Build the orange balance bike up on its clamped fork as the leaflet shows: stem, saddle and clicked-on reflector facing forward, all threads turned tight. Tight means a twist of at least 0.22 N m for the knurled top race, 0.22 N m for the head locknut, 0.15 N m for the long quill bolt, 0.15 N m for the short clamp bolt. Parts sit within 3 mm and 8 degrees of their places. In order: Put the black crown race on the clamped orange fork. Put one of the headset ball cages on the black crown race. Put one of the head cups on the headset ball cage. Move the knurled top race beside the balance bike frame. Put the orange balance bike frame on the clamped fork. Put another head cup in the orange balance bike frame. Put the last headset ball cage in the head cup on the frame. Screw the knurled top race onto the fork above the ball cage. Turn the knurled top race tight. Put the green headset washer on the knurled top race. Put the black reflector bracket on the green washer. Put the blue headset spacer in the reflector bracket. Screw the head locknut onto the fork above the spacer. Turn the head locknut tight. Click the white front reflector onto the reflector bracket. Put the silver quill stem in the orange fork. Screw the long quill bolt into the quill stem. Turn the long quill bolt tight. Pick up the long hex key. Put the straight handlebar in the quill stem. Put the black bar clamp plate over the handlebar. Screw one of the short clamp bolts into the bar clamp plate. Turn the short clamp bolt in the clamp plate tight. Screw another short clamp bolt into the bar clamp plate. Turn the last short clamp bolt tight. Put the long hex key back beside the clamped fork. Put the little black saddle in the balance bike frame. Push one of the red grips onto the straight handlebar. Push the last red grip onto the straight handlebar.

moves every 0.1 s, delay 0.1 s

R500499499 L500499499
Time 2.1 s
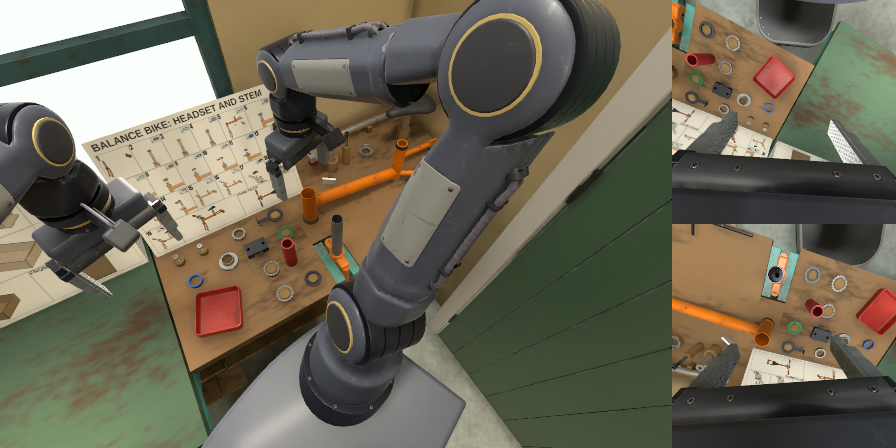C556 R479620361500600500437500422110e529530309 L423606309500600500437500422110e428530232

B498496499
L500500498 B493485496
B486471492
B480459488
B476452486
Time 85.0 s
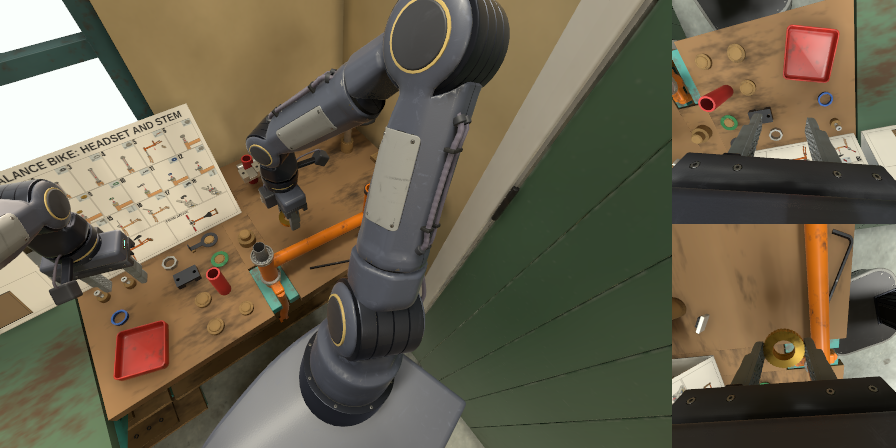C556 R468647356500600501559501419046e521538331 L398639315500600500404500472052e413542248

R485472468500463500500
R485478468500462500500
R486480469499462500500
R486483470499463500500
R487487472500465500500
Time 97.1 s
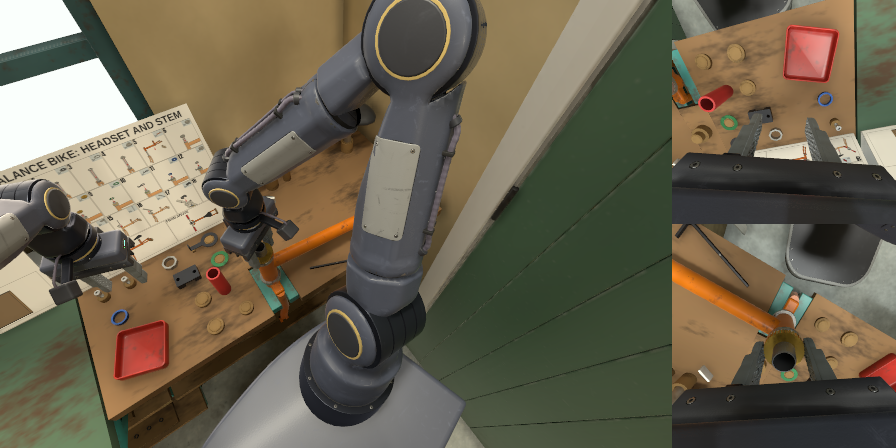C556 R457646333500600500453500412046e515535327 L398639315500600500404500472052e413542248

R499499500500555500500
R499499500501553500500
R499499501501553500500
R499499501501554500500
R500499501501554500500
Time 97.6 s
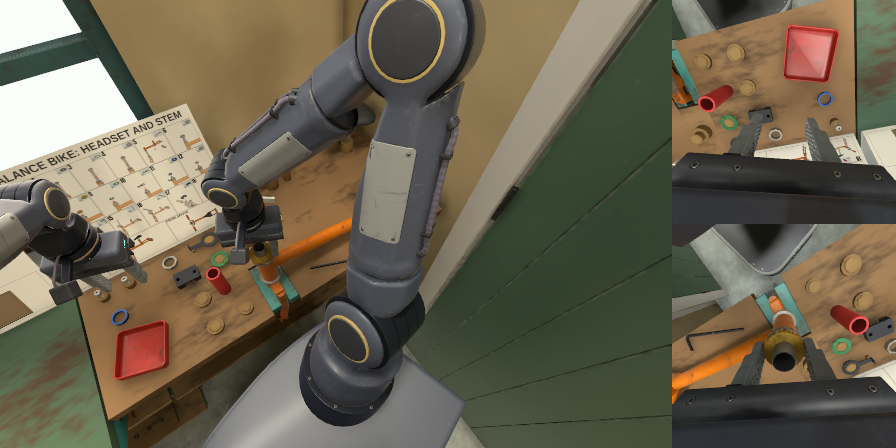C556 R457646333500600499400500494046e514534325 L398639315500600500404500472052e413542248

R500499501501553500500
R500499501501553500500
R500499501500554500500
R500499501500554500500
R500499500500551500510
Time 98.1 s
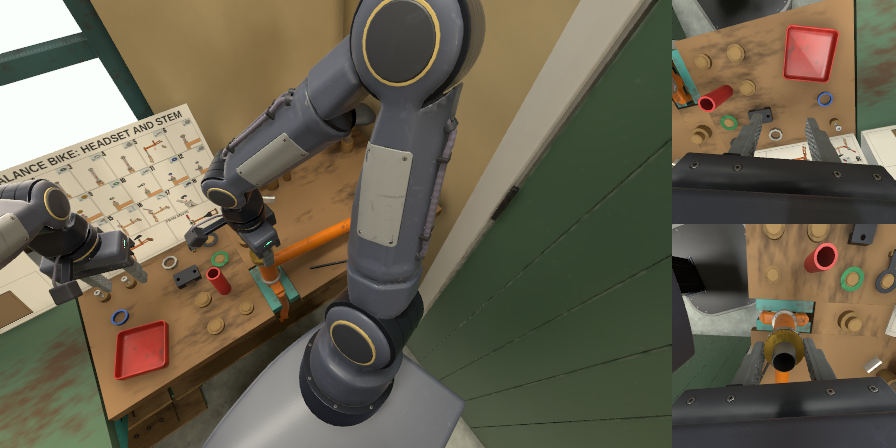C556 R457646333500600500441500581046e513533323 L398639315500600500404500472052e413542248

R501499500500532500509
hold
hold
hold
R500500499
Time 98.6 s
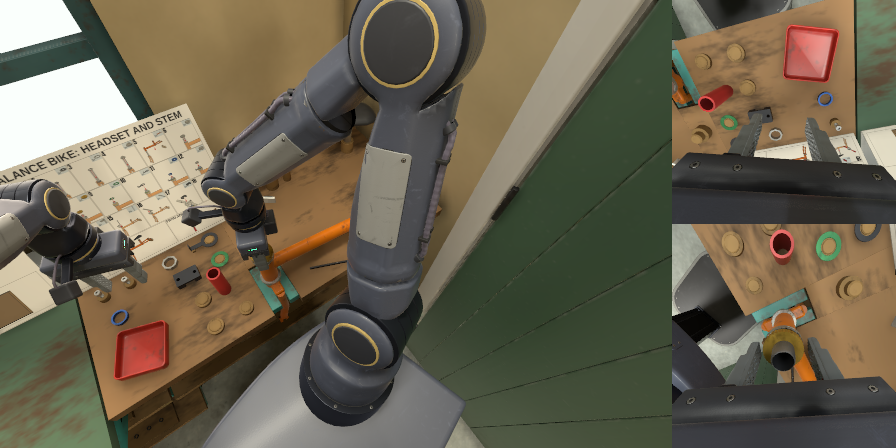C556 R457646333500600500476500597056e513532322 L398639315500600500404500472052e413542248

R500500499500496500500
R500499499500478500500
R500499499501458500500
R500499499501447500500e503503506
R501500499500446500500
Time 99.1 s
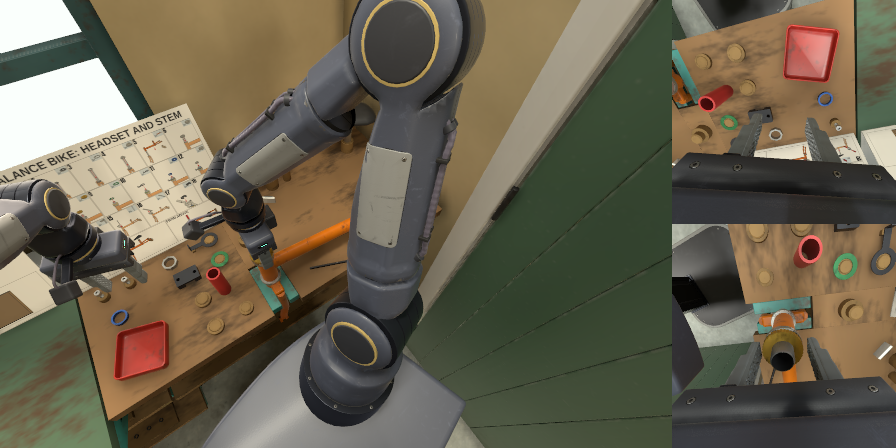C556 R457646333500600500438500578055e513532322 L398639315500600500404500472052e413542248

R501500499500447500500
R501499499500446500500
R501499499500446499500
R500499499500445500500
R500500499500445500500
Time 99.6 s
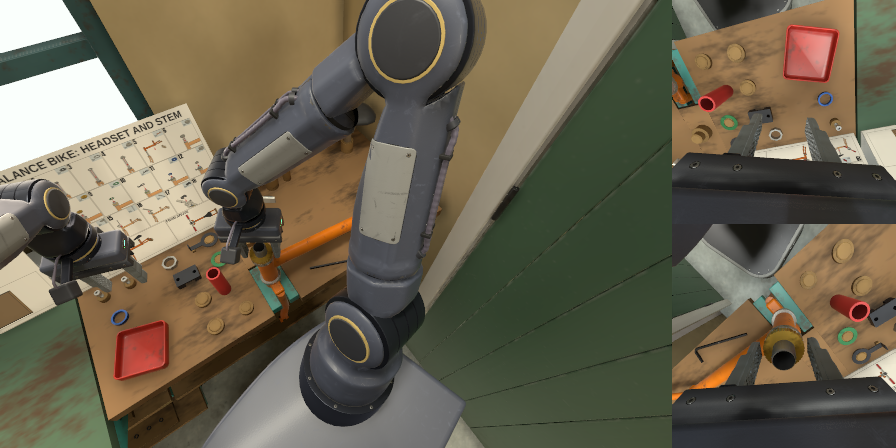C556 R457646333500600500400500490055e514533325 L398639315500600500404500472052e413542248

R500499499501446500500
R500499499501445500500
R501499499500445500500
R501500499500447500500
R500500499500446500500
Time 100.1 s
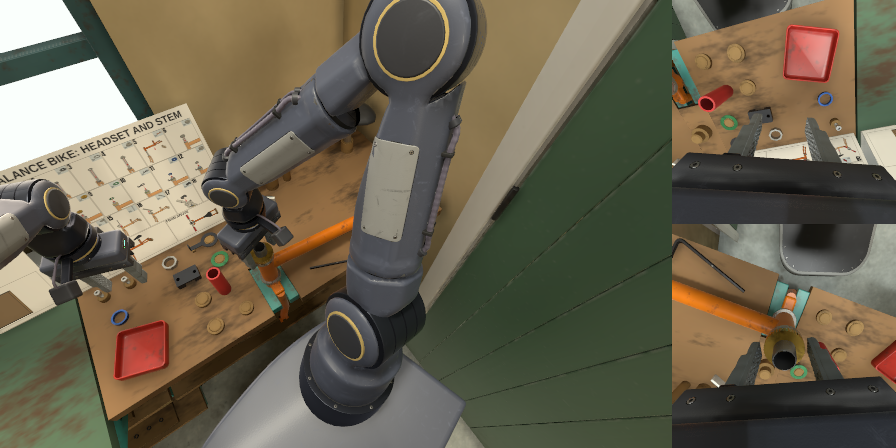C556 R457646333500600500455500411055e515534326 L398639315500600500404500472052e413542248

R500499499500445500500e502504508
R500499499500446500500
R501500499501447500500
R501500498501446500500
R501499499500446500500
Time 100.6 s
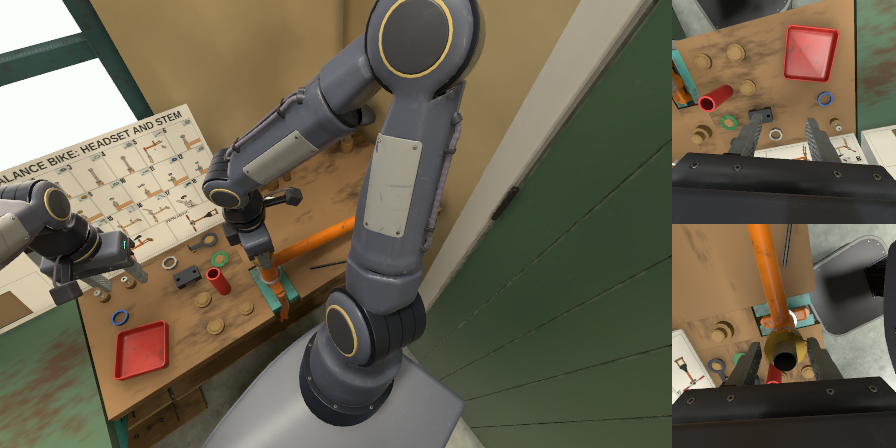C556 R457646333500600500552500415055e516536329 L398639315500600500404500472052e413542248

R500499499500446500500
R500499499500446500500
R500499499500446500500
R500499499501447500500
R501500499501446500500e504506508
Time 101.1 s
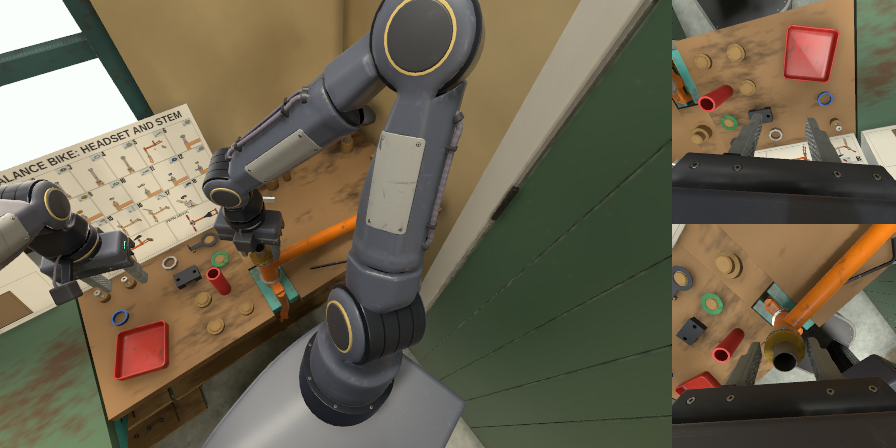C556 R457646333500600500600500498055e518537331 L398639315500600500404500472052e413542248

R501500499500445500500
R500499499500449500500
R500499499500469500500
hold
hold
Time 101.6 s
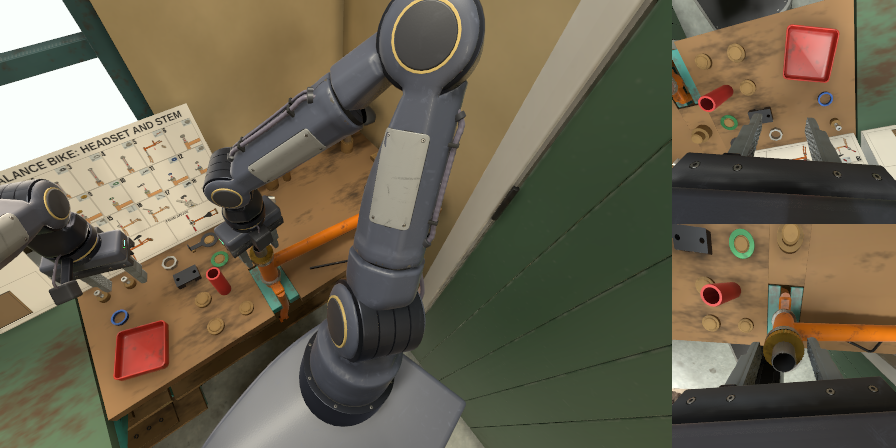C556 R457646333500600500572500570055e519539334 L398639315500600500404500472052e413542248

R500499499500500500481
hold
hold
hold
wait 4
R501499499500523500500
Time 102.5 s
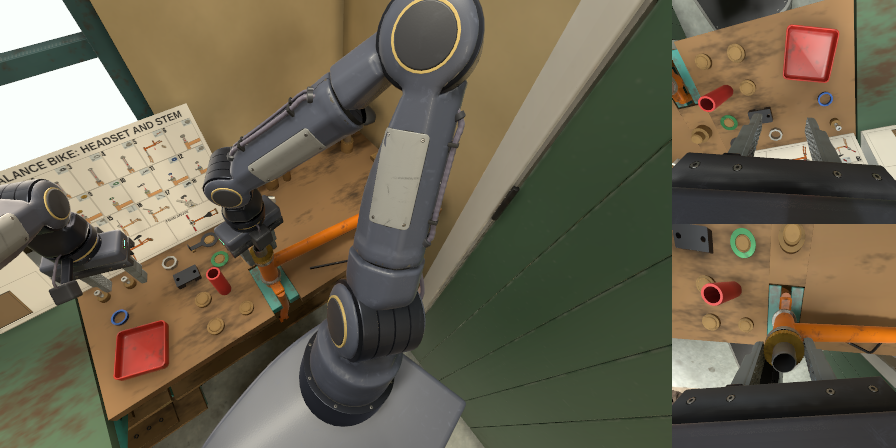C556 R457646333500600500572500570046e519539335 L398639315500600500404500472052e413542248

R501499499500545500500
R501499499500553500500
R500499499500554500500
R500499498500554500500
R500499498500554500500
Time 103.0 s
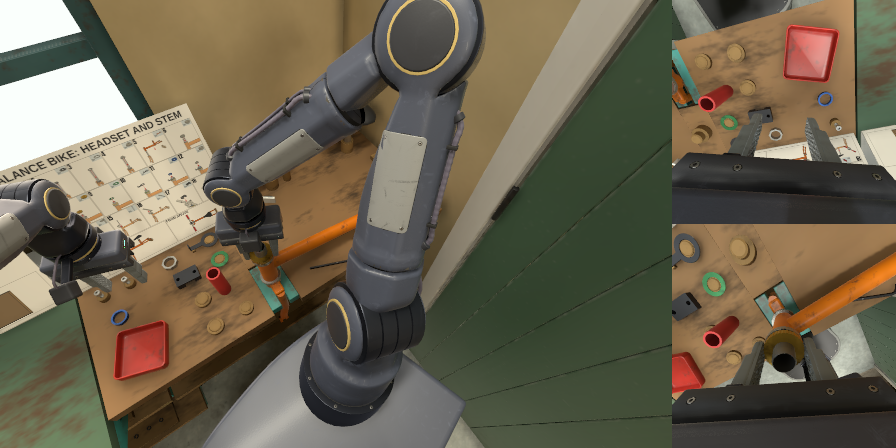C556 R457646333500600500599500515046e518537332 L398639315500600500404500472052e413542248

R500499498500554500500
R499499499500554500500
R499499499500553500500
R499499499500553500500
R499499499500554500500
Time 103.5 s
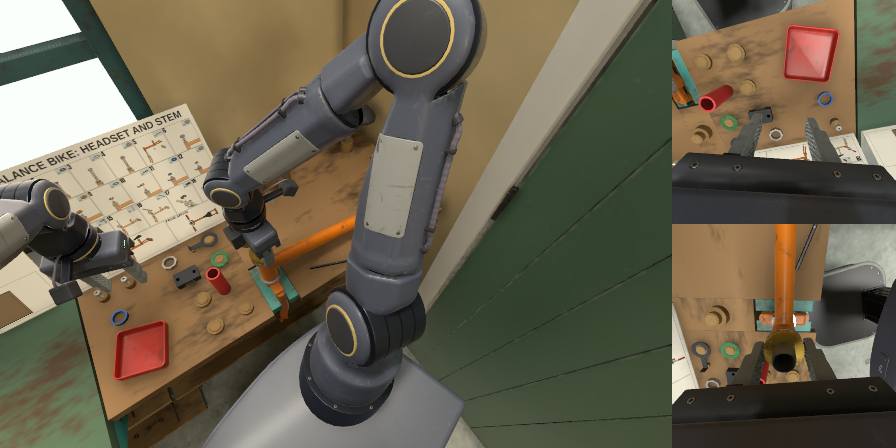C556 R457646333500600500565500424046e516536328 L398639315500600500404500472052e413542248

R499499499500554500500
R499499499500554500500
R498499500500553500500
R498499500500554500500e498500501
R498499500500554500500
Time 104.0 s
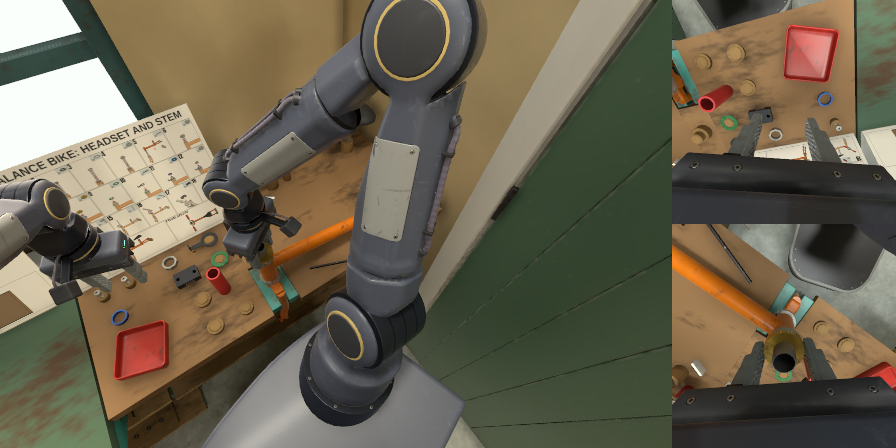C556 R457646333500600500461500408046e515534326 L398639315500600500404500472052e413542248

R499499500500553500500
R499499501500554500500
R499499501501554500500
R499499501501553500500
R499499501501554500500
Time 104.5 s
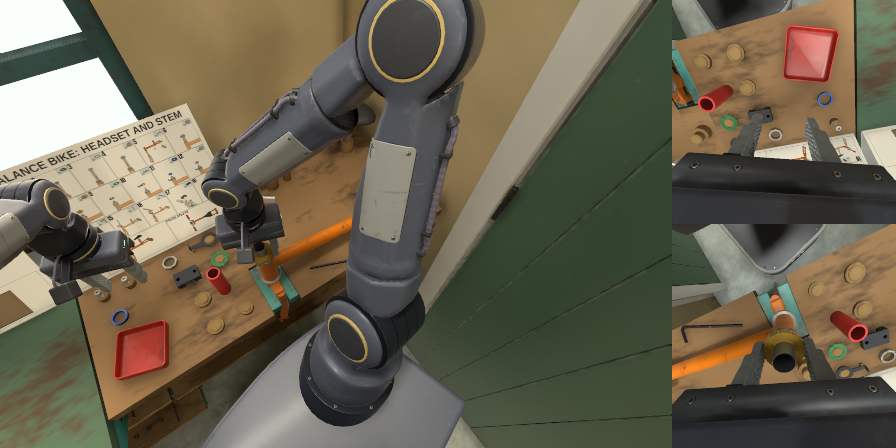C556 R457646333500600499401500483046e514534325 L398639315500600500404500472052e413542248

R500499501501554500500
R500499501501553500500
R500499501501554500500
R500499501500554500500
R501499501500551500510
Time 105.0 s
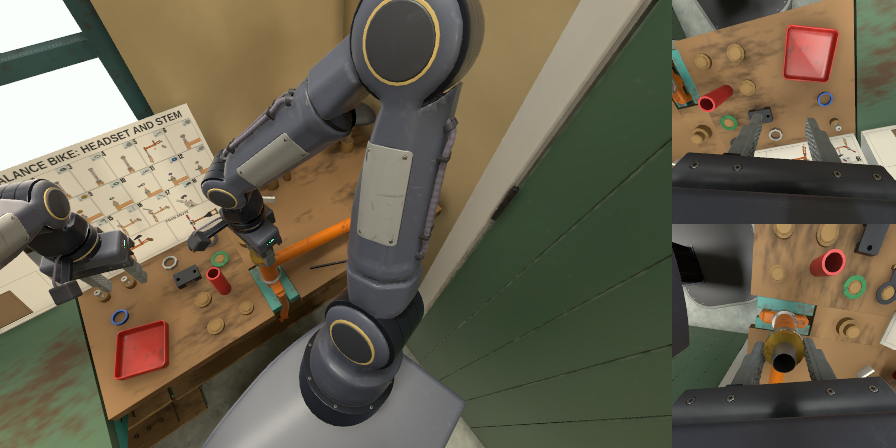C556 R457646333500600500426500567046e513533323 L398639315500600500404500472052e413542248

R501499500500532500509
R501499500
hold
hold
hold
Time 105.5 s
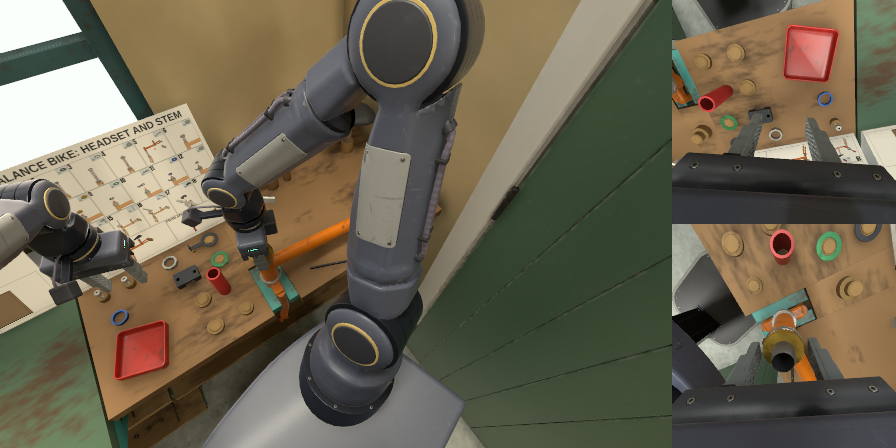C556 R457646333500600500476500597056e512532322 L398639315500600500404500472052e413542248

R500499499500497500500
R500500499501478500500
R500500499501458500500
R501499499500449500500
R501499499500447500500
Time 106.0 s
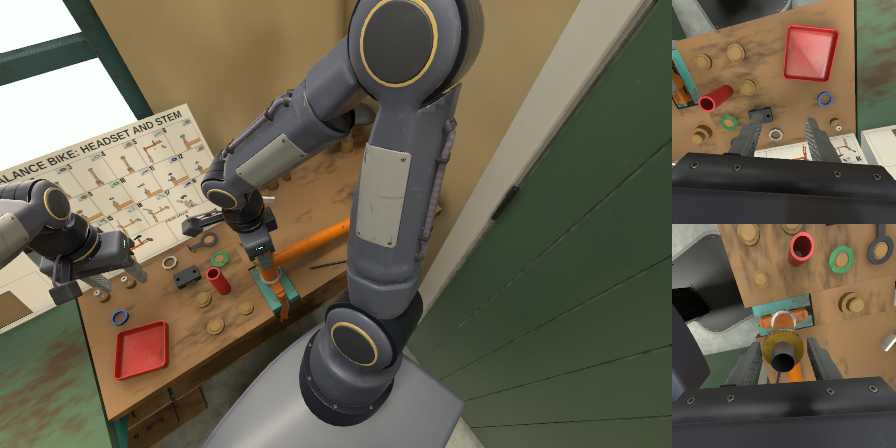C556 R457646333500600500447500585055e513532322 L398639315500600500404500472052e413542248

R501499499500446500500
R500500499500447500500e502503507
R500500499500447500500
R501499499501447500500
R501499499501447500500
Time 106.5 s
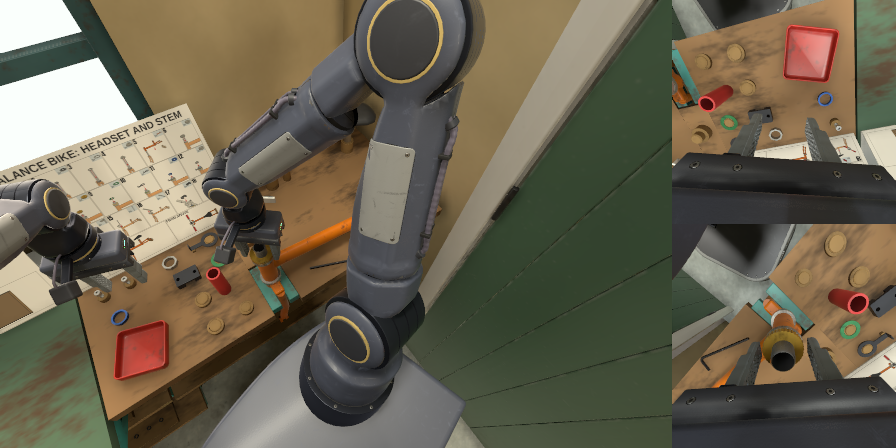C556 R457646333500600500400500502055e514534325 L398639315500600500404500472052e413542248

R500499499500447499500
R500500499500446499500
R500499499500446500500
R501499499500447500500
R501499499500447500500
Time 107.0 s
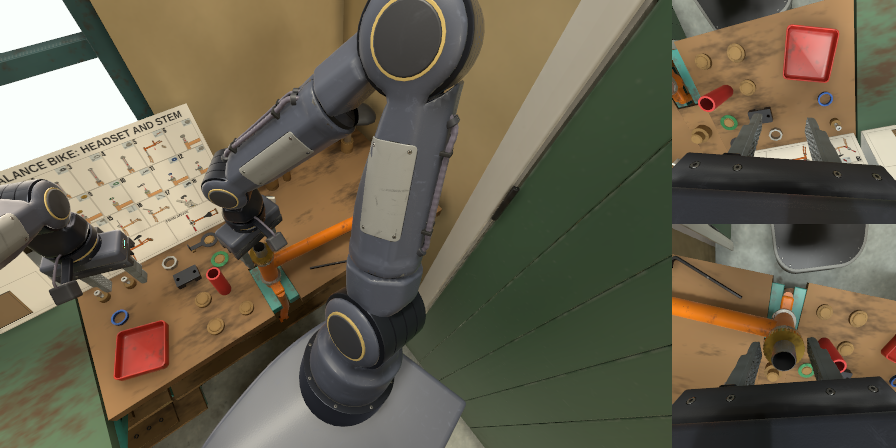C556 R457646333500600500436500423055e515534326 L398639315500600500404500472052e413542248

R500500499500447500500
R500500499500447500500e503504507
R500499499500446500500
R501499499500446500500
R500499499501447500500
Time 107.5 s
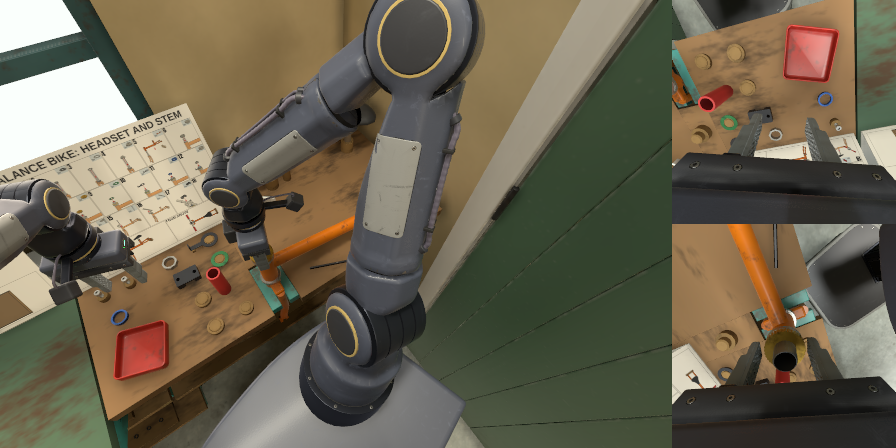C556 R457646333500600499538499408055e516536329 L398639315500600500404500472052e413542248

R500500499501447500500
R501500499500447500500
R501499499500447500500
R500499499500446500500
R500499499500446500500e504505509
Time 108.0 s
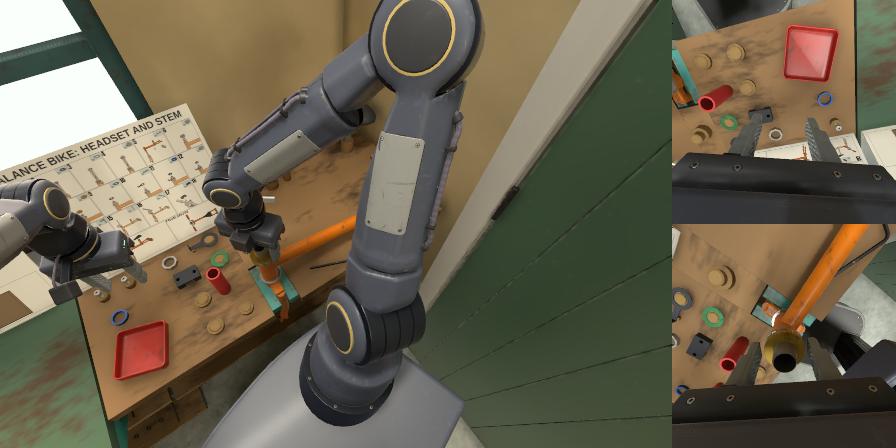C556 R457646333500600500598500480055e517537331 L398639315500600500404500472052e413542248

R500499499500446500500
R501500499500450500500
R501500498500470500500
R500499498500489500500
R500499499
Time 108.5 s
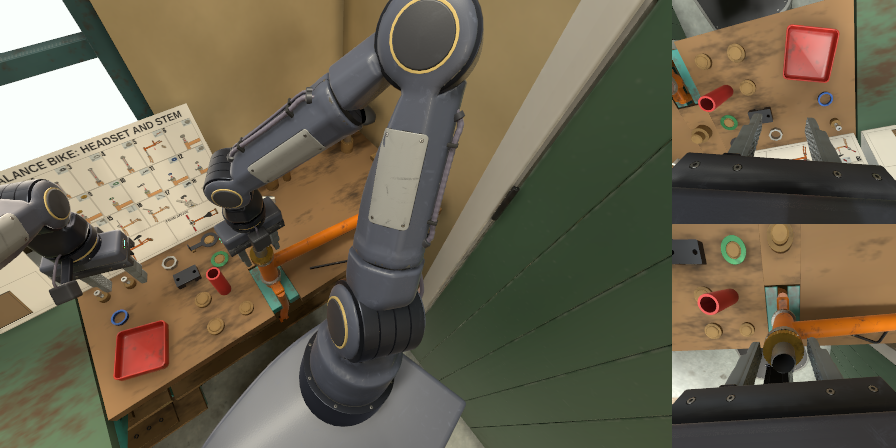C556 R457646333500600500579500562055e519539334 L398639315500600500404500472052e413542248

R500499499500500500481
hold
hold
hold
hold
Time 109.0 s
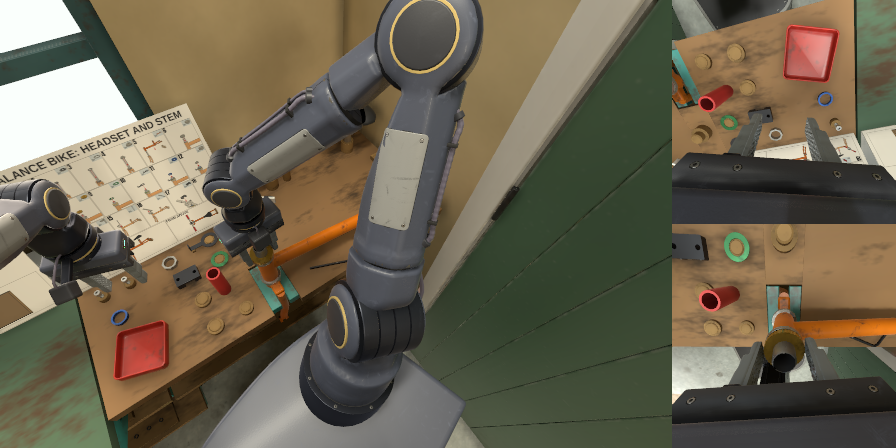C556 R457646333500600500577500563047e519539334 L398639315500600500404500472052e413542248

hold
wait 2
R500500499500522501500
R500500499500544501500
R500500499500553500500
R500500499500553500500
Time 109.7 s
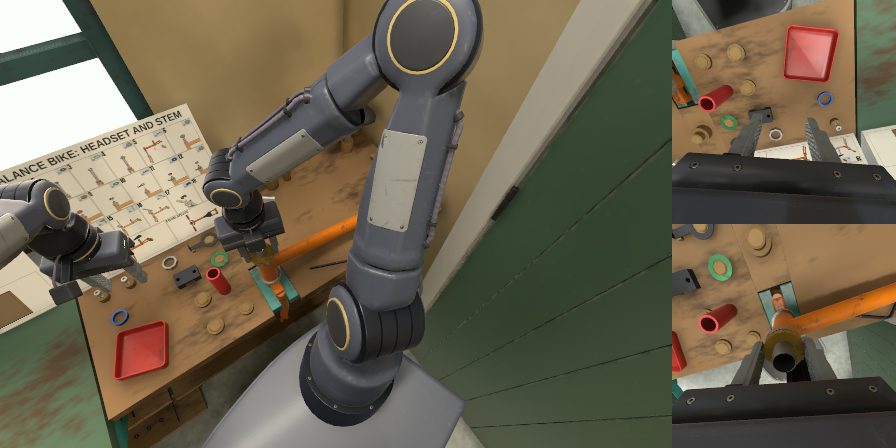C556 R457646333500600500596500527047e518538333 L398639315500600500404500472052e413542248

R500500499500552500500
R500500499500553500500
R500500499500553500500
R500500499500553500500
R499500499500554500500
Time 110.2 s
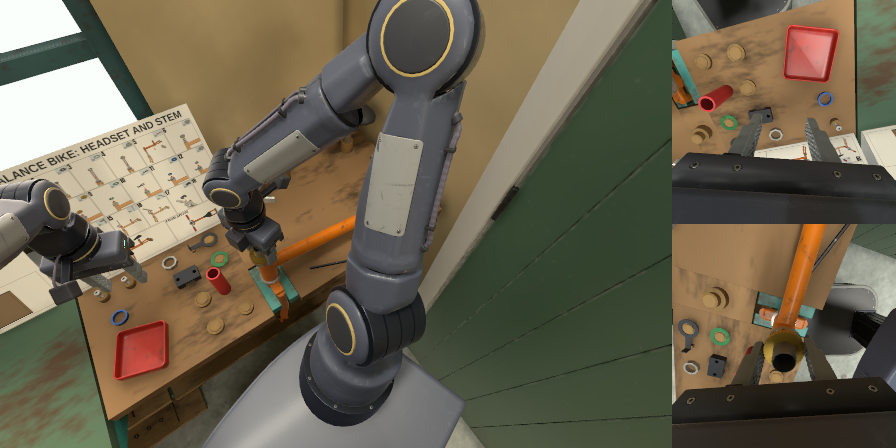C556 R457646333500600500582500443047e517536330 L398639315500600500404500472052e413542248

R499500499500553500500
R499500499500552500500
R499500499500552500500
R499500500500553500500e499500500
R499500500501553501500
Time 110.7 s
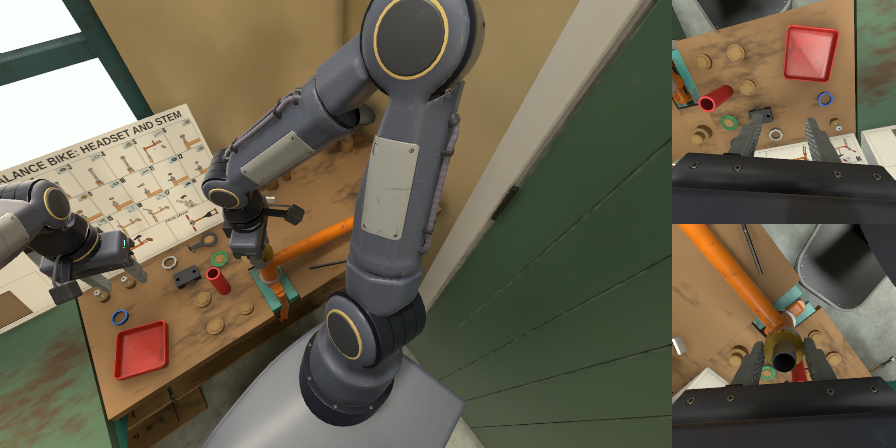C556 R457646333500600500487500401047e515535327 L398639315500600500404500472052e413542248

R499500500501552501500
R499500500501553500500
R499500500500554500500
R499500500500552500500
R499500500501552500500
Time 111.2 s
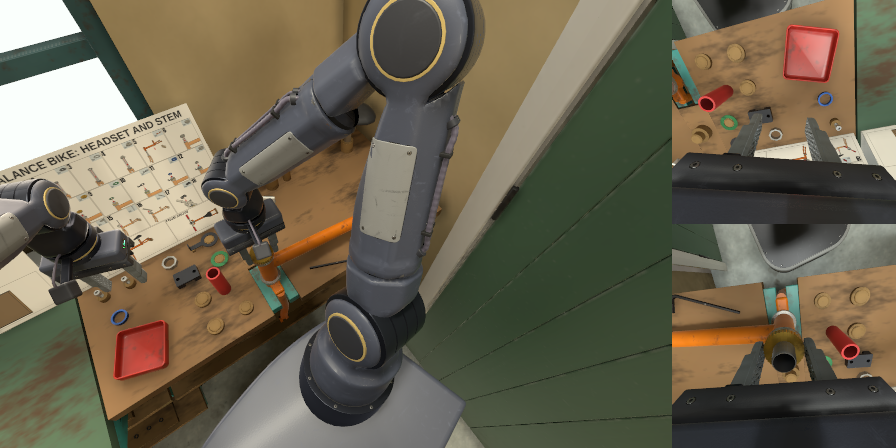C556 R457646333500600499411500455047e514534326 L398639315500600500404500472052e413542248

R499500500501551500500
R500500501501542500500
R500500501500530500500
R500500501500525500500
R500500500500524500500
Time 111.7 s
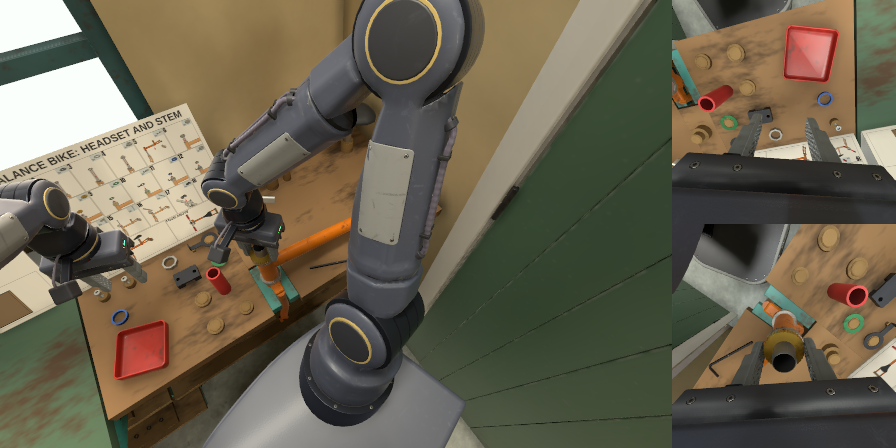C556 R457646333500600500404500527047e513533324 L398639315500600500404500472052e413542248

R500500500501516500500
hold
hold
hold
R500499500500502500512
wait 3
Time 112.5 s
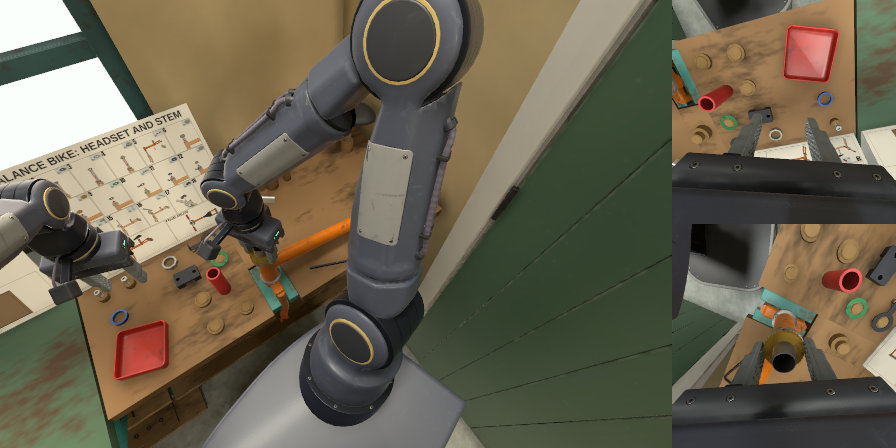C556 R457646333500600500409500542047e513533324 L398639315500600500404500472052e413542248

hold
hold
R501500499
hold
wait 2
R500489499 L504497504500501500506
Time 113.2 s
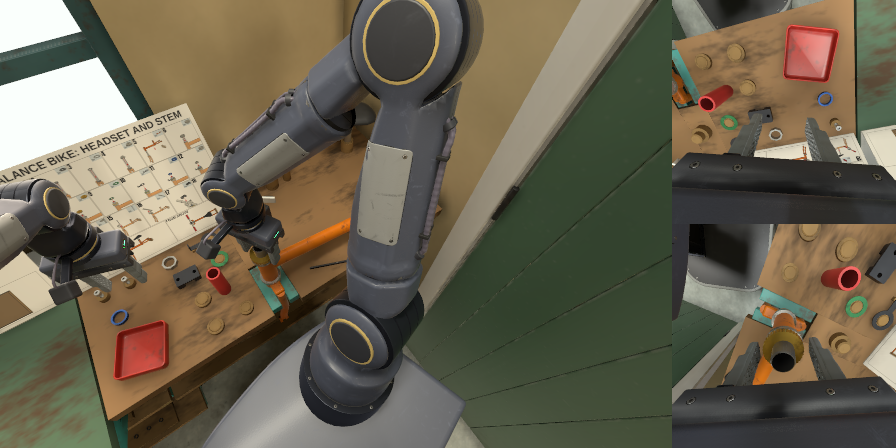C556 R457646333500600500410500544059e513533324 L398639315500600500404500472052e413542248

R500478501500499500500 L509497511500503500500
R501472510500496501500 L517508520500505500500
R503475521500491500500 L522523528500506500500
R504482537500484500500 L525532533500506500500
R504490548500478500500 L526534534501507500500
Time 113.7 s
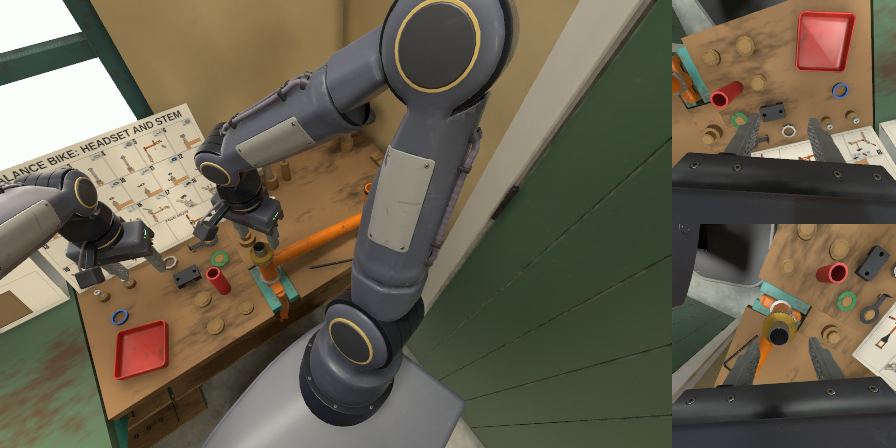C556 R457637337500600500408500540059e519532320 L403641322500600500403500477058e415546256

R506496553500471500500 L528534536501507500500
R506501551501467500500 L527532534501507500500
R505503550501466500500 L525531531501506500500
R505504549501465500500e491512526 L522529528501504501500
R505505550501466500500 L515523519500502501500
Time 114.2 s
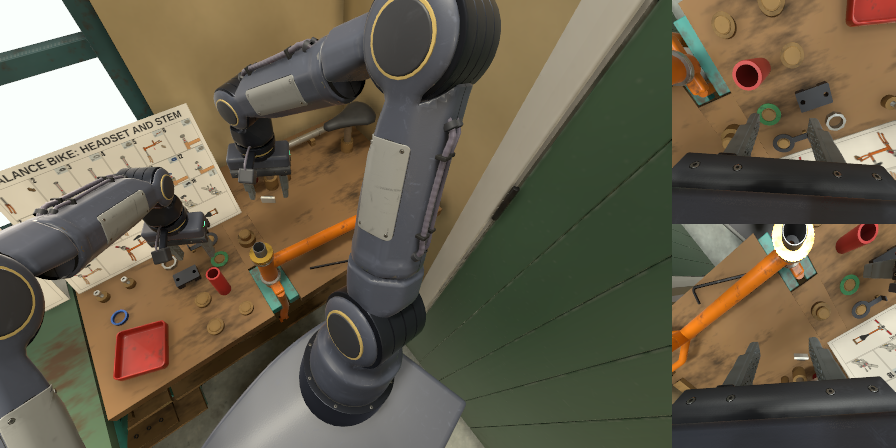C556 R460634362499600500400499492059e515535327 L417659340501600500401501490058e420561275

R505505552501468500500 L509517509500502500500
R504505546501474500500 L502508502
R504506539501481499500
R503505529501488500500 L500499499
R502503519501492500500
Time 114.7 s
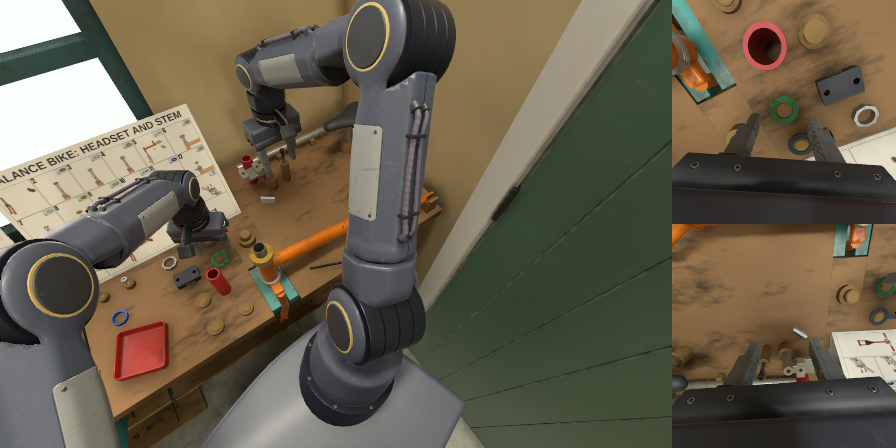C556 R463638391500600499421500438059e511543340 L423669347500600500400500493058e423569280

R501500508501496500500
hold
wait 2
R500499499
L500503498
L500510498
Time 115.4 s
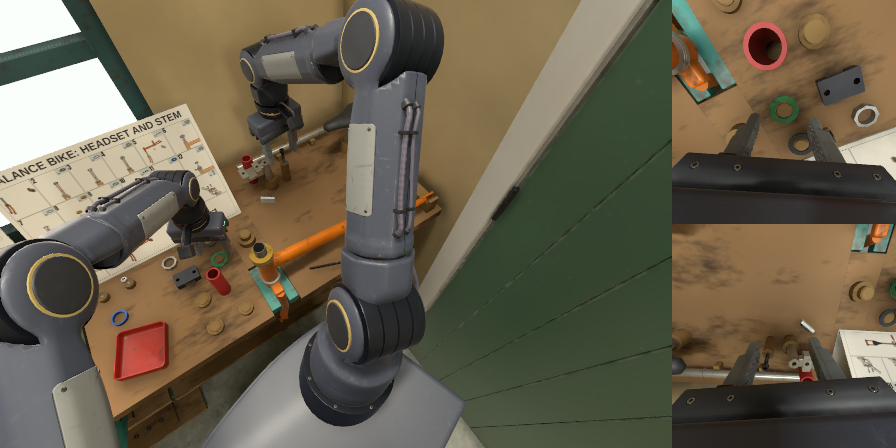C556 R463639396500600500426500433059e511545343 L423669347500600500400500493058e423569280

L500515498
L500516499
L500515499
L501514499
L501509499
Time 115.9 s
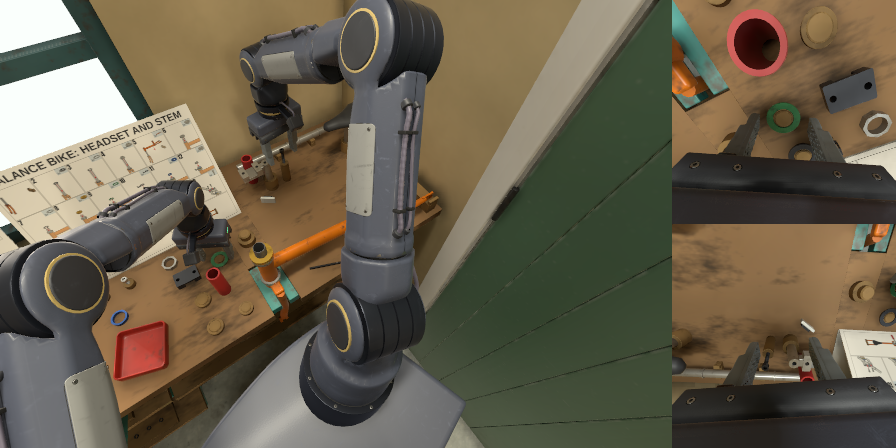C556 R463639396500600500426500433059e511545343 L423677347500600500400500493058e423573283

hold
hold
L500499499501500500474
hold
hold
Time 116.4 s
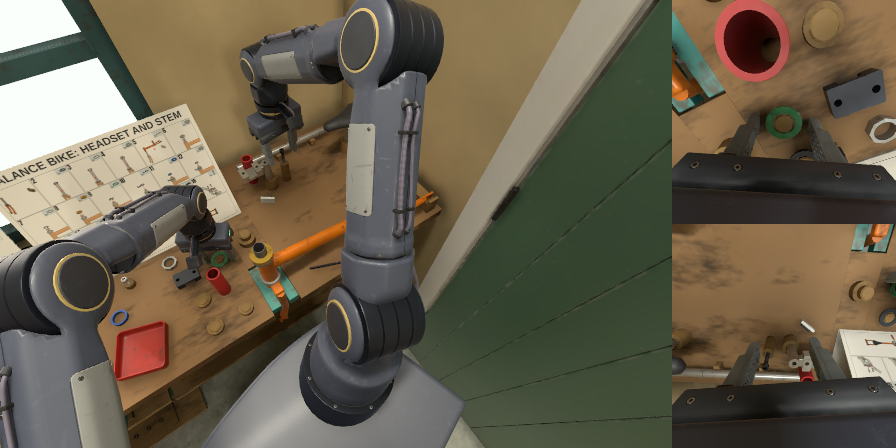C556 R463639396500600500426500433059e511545343 L423679347500600500400500493058e423574283

hold
hold
hold
hold
hold
L501489498
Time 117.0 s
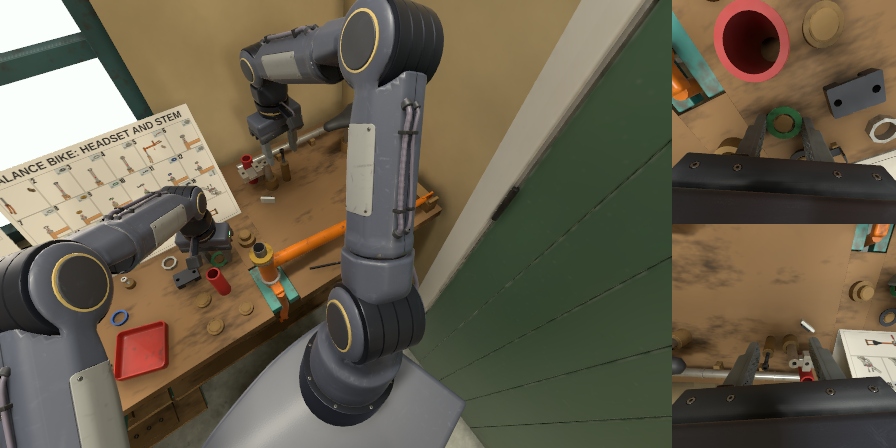C556 R463639396500600500426500433059e511545343 L423679347500600501400500493041e423574283

L503477498
L509465495
L515457492
L521451490
L525448489
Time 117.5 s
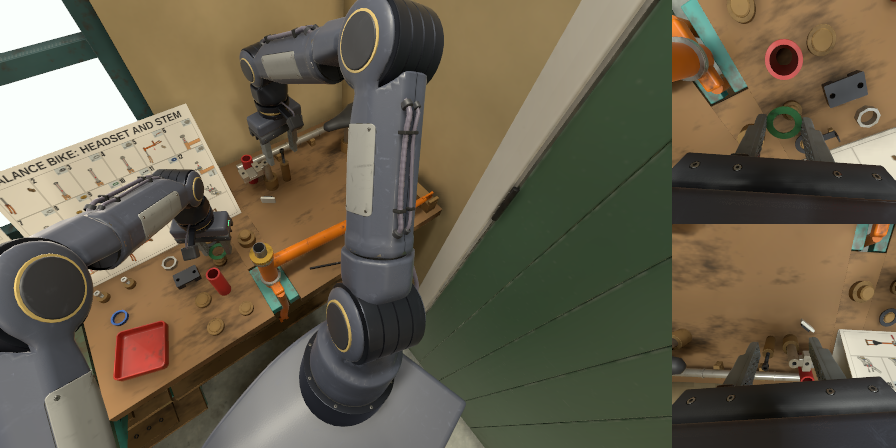C556 R463639396500600500426500433059e511545343 L426666346500600501400500493041e425565279

L528450487
L530453486
L533455485
L534458484
L537473483
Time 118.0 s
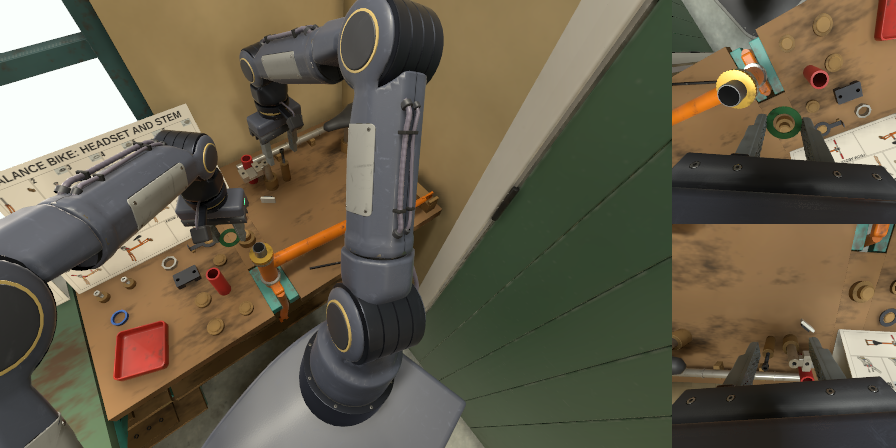C556 R463639396500600500426500433059e510545343 L443637338500600501400500493041e432549267

L536491484
L526505488
L514510493
L506508497
hold
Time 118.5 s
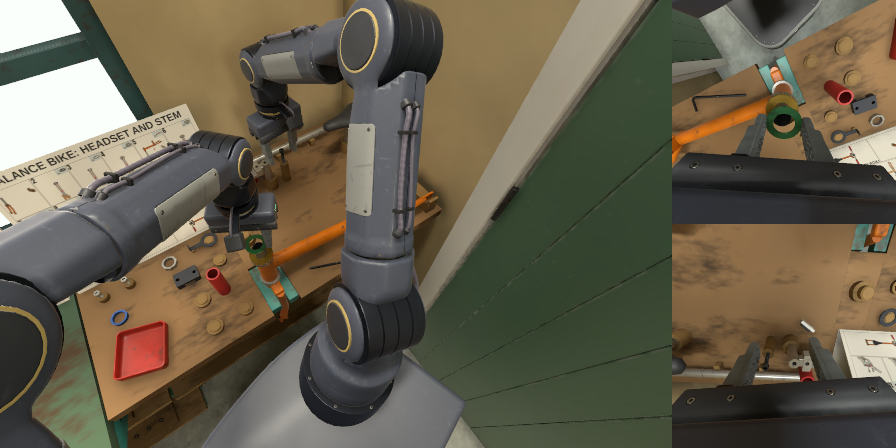C556 R463639397500600500426500433059e510545344 L456635333500600501400500493041e439544263

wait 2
L500500498
L500502498
L500504499
L500505499
L500504499
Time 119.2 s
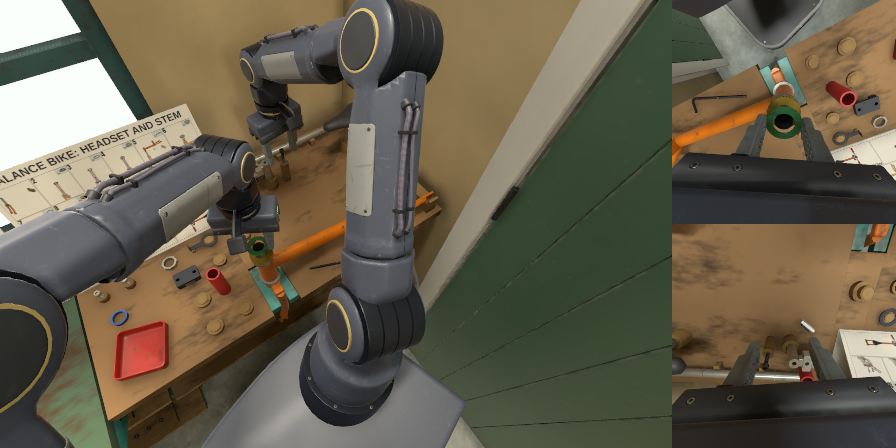C556 R463639396500600500426500433059e510545343 L457637333500600501400500493041e439545264

L500504499
L500504499
L500505498
L500504498
L500504499
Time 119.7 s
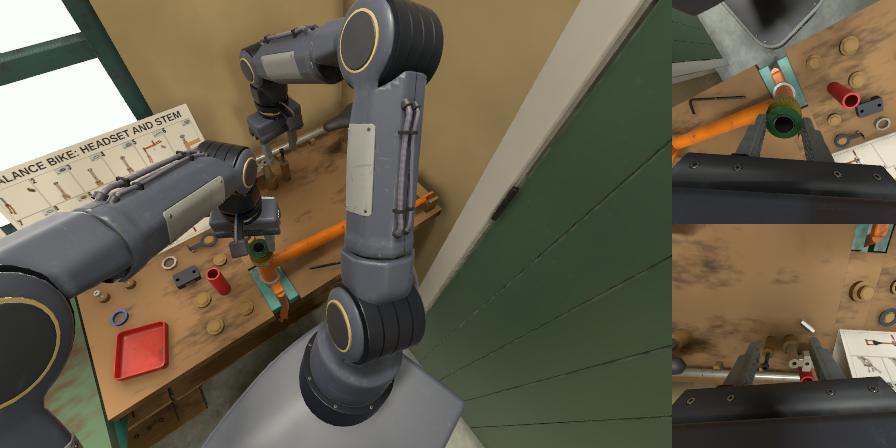C556 R463639396500600500426500433059e510545343 L457640333500600501400500493041e439546265

L500504499
L500504499
L500504498
L500504498
L500504499
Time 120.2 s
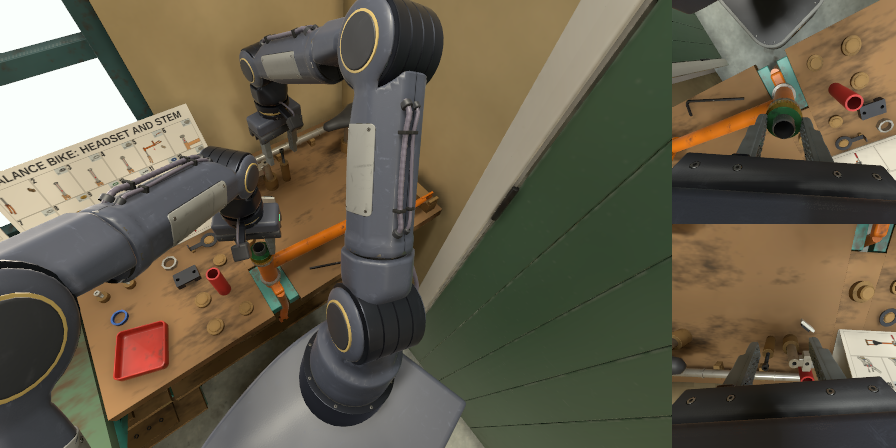C556 R463639396500600500426500433059e510545343 L457642333500600501400500493040e439546266

hold
hold
L500500499500500500512
hold
hold
hold
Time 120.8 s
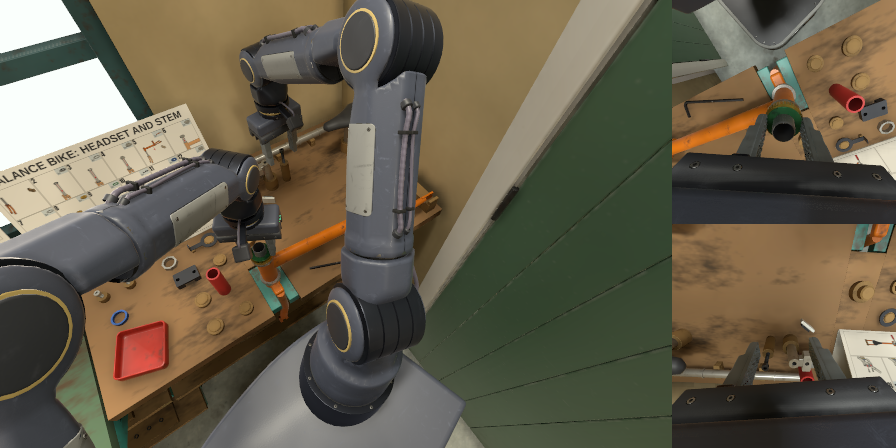C556 R463639397500600500426500433059e510545344 L457644333500600500400500493043e439547266

hold
L501499498
hold
hold
hold
L500488499
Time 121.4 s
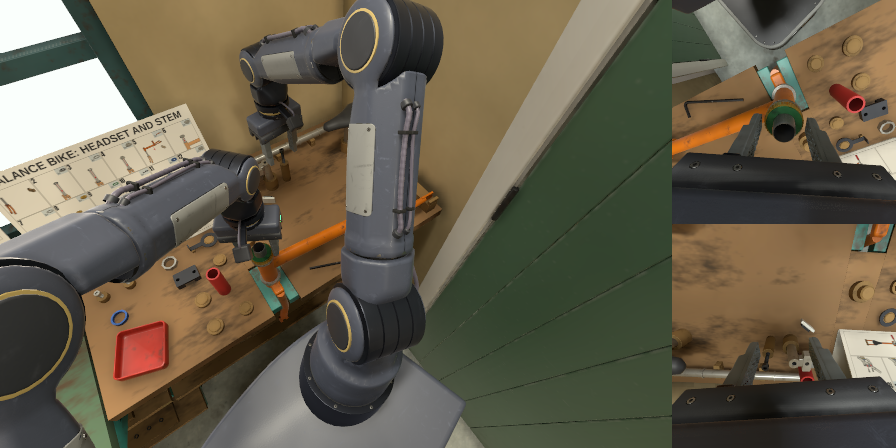C556 R463639396500600500426500433059e510545343 L457644333500600500400500493052e440547266

L498478500500501500500
L489475505500508500500
L478479512500516500500
L466489521500526500500
L457501526500532500500
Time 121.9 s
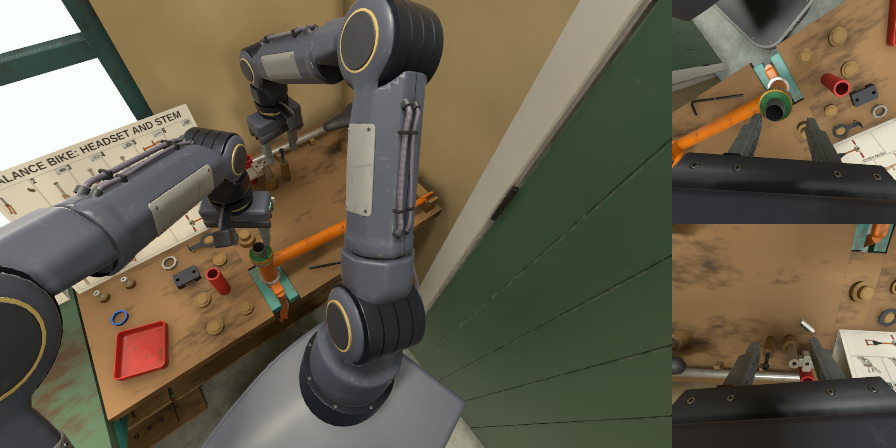C556 R463639397500600500426500433059e510545344 L452635336500600500400500505052e436546265

L453510528500534500500
L456516526501532500500
L462526523501527500500
L468537519500521501500
L471543518500518501500
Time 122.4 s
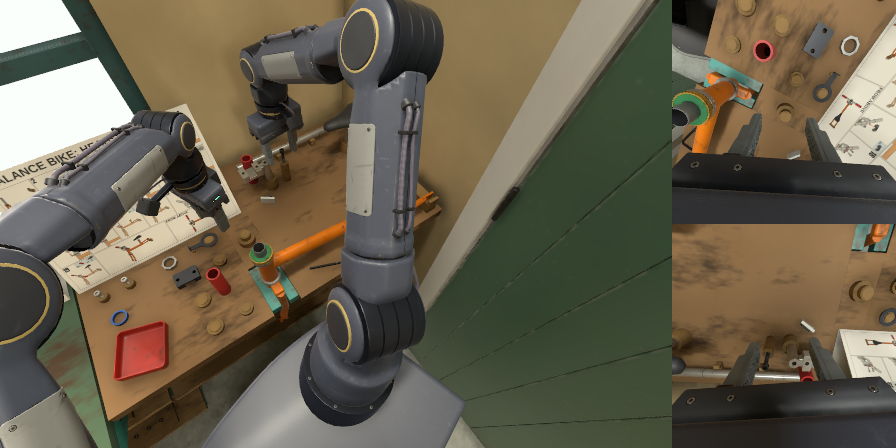C556 R463639396500600500426500433059e511545343 L430641350501600500419501559052e423561275

L472543517501517500500
L474540516501516500500
L477537514501514500500
L486528508501509500500
L492520503501504501500
